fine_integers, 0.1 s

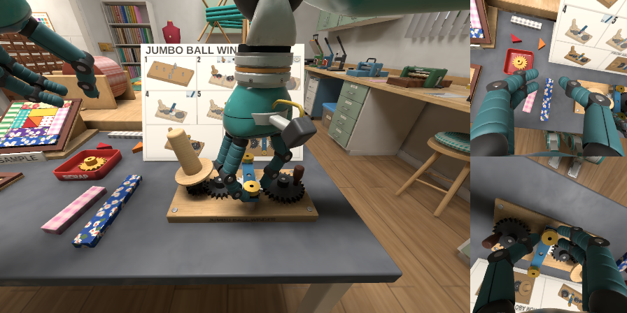R 400 -28 74, 0 0 -100, -42 91 0, 28, tips 0 -23 145, 12 22 146, -12 22 147. L 462 245 201, 58 1 -81, 11 -99 7, 31, tips 0 25 146, 12 -24 147, -12 -23 146. Base. Head 0 32. Camera 197 0 252, 85 0 -53, 0 -100 0
40000,-2831,7409,6796,-30629,-61,2767,0,-2291,14533,1151,2156,14627,-1152,2216,14719,46213,24458,20120,29568,1876,9485,3137,0,2491,14559,1151,-2376,14672,-1151,-2336,14643,0,0,0,17,5617

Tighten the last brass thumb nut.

39996,-2725,7409,14497,-27835,-174,2817,0,-2297,14539,1151,2167,14622,-1151,2226,14714,46220,24449,20146,29566,1875,9485,3151,0,2501,14556,1152,-2303,14663,-1151,-2318,14635,-2,-14,-2,23,5611
